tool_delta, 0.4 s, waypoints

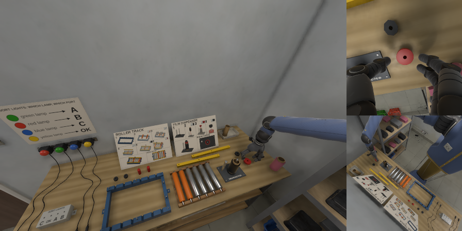R 596 810 546, 0 100 0, 100 0 -2, 69, tips 0 -46 176, 15 45 178, -15 45 178. Base. Camera 882, 0 58 81, 100 1 0

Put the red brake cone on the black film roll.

R501499532500500500487t500503501i500497501m500497501 B500500500
